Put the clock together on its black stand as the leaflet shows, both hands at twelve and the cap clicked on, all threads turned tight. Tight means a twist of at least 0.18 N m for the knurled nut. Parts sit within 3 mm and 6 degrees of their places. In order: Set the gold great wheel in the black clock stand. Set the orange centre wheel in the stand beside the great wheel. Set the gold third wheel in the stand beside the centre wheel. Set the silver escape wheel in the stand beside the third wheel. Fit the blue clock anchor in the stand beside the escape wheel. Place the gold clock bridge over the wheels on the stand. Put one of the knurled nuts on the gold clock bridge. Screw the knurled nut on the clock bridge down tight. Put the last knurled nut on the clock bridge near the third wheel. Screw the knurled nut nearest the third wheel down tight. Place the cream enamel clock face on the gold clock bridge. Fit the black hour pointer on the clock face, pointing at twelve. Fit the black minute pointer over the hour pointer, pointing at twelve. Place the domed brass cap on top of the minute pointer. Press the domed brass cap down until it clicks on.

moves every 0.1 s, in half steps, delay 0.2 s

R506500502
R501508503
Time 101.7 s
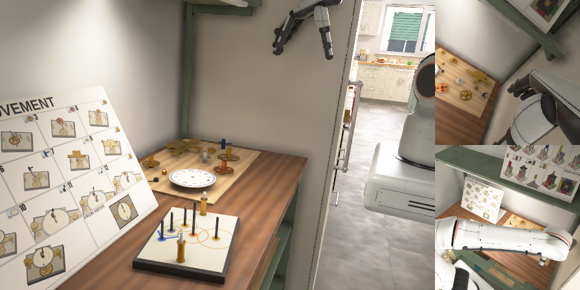C517 R566506543499600500410499543136t521484675i530648677m506649678r482650673l460647646e633425437

R502514501e504512501
R504524499e504524499
R506534500e504534501
R506544502e503538503
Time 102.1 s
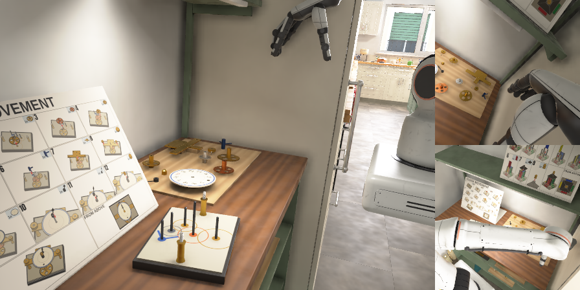C517 R565508543500600500410500543136t521484675i530648677m506649678r482650673l460647646e632425437

R507554505e503540503
R507552505e503540503
R507546505e504540499
R506540502e504540499
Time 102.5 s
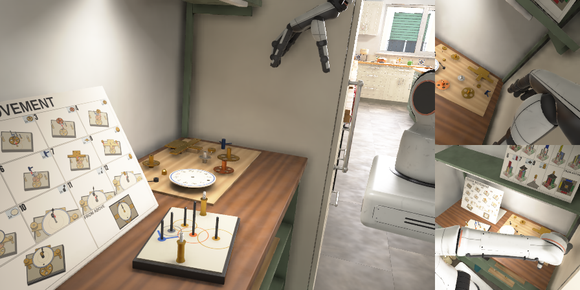C517 R566518542500600500410500543136t521484675i530648677m506649678r482650673l460647646e632433437

R506542502e504540499
R506542502e504540499
R506544502e504540499
R506542502e504542499
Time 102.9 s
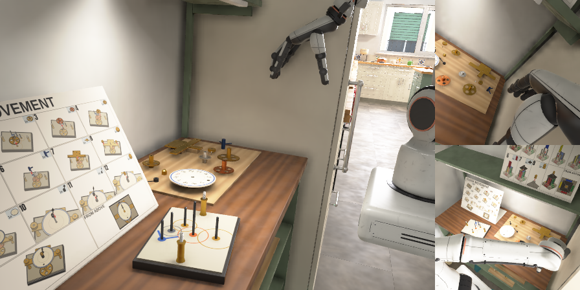C517 R566527543500600500410500544136t521484675i530648677m506649678r482650673l460647646e633442437

R506542502e504542499
R506544502e504542499
R506546502e504542501
R503544503e504540501
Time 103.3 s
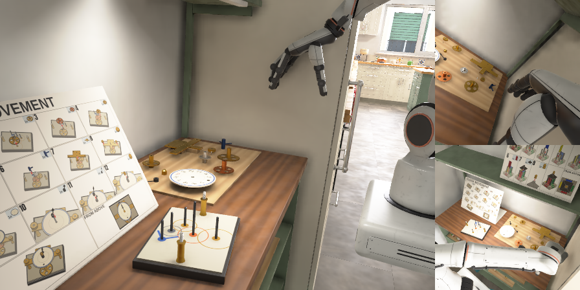C517 R566536543500600500410500544136t521484675i530648677m506649678r482650673l460647646e633451437

R503542503e504540499
R504540501e504542499
R506544502e504544499
R506546502e504544499
